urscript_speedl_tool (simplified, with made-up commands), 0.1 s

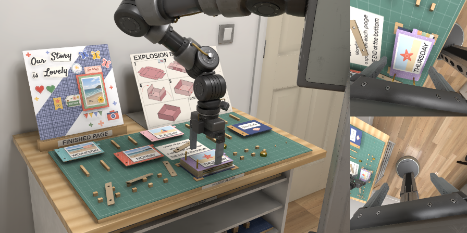R 604 130 1012, 0 100 0, 95 0 -30, 110. L 110 544 1090, 0 100 0, 57 0 -82, 110. Base. Camera 1448, 1 37 93, 100 -3 0

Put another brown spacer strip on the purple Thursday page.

right: speedl(in_tool([0.000, 0.000, 0.000, 0.00, 0.00, 0.00]), a=5)
right: rq_move(0)
left: speedl(in_tool([0.010, -0.012, -0.064, -0.01, -0.01, -0.71]), a=5)
left: rq_move(0)
set_base([0.000, 0.000, 0.00])
